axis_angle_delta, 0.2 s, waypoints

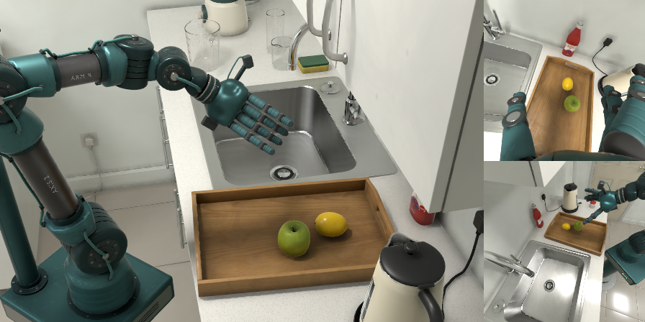R 342 -263 295, 49 -60 -63, -58 -76 29, 126, tips 0 -76 144, 35 100 131, 12 74 147, -12 74 147, -35 100 131. Camera -625 -867 1078, 65 45 -61, 56 -83 -2

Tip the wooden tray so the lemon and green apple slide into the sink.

position: 0.0 0.0 0.0; thumb: 0.0 0.1 0.0; index: 0.0 0.2 -0.2; little: 0.0 0.2 -0.2
